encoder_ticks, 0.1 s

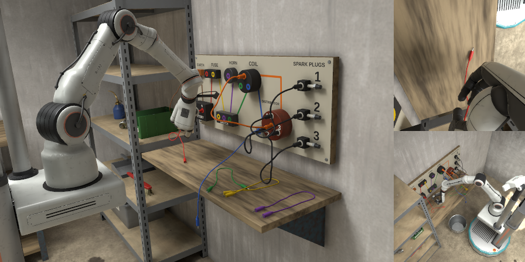R joints -20 36 92 -126 -49 -36, 698 366 908, 54 72 -43, -53 -12 -84, 6, tips 24 47 155, 25 87 157, 9 61 105, -14 57 94, -30 56 84. Torso joints 512. Base. Camera -118 -1049 1315, 49 83 -26, 85 -52 -7
1816,2455,3093,617,1496,1640,6,24,47,155,25,87,157,9,61,105,-14,57,94,-30,56,84,512,0,0,2048

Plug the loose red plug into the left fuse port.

1800,2456,3081,551,1476,1788,6,24,46,155,25,87,156,9,62,105,-14,57,94,-30,56,84,512,0,0,2048
